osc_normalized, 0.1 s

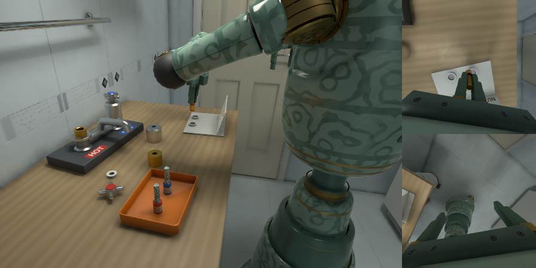R 414 -232 203, 0 0 -100, 0 -100 0, 110. L 498 180 90, 13 6 -99, 37 -93 0, 11. Base. Camera -266 698 409, 72 -53 -45, -58 -81 3

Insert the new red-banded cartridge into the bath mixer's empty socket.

[0.000, 0.000, 0.000, 0.000, 0.000, 0.000, -1.00, -0.017, 0.118, 0.060, -0.001, -0.003, 0.011, 1.00, 0.000, 0.000, 0.000]
